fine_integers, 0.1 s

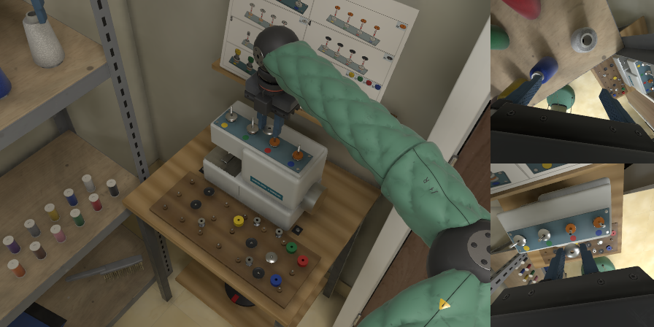R 857 -489 997, 0 0 -100, -66 -75 0, 29. L 901 -9 1260, 0 0 -100, 0 -100 0, 110. Camera 178 -373 1715, 63 -6 -78, -7 -100 2
85666,-48920,99724,-29360,11110,-41,2940,90142,-920,126003,-31399,-6,2,11000

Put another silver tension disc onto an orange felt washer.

87095,-50421,98399,-29380,11123,-86,2668,90187,-950,125984,-31409,-5,-11,11000
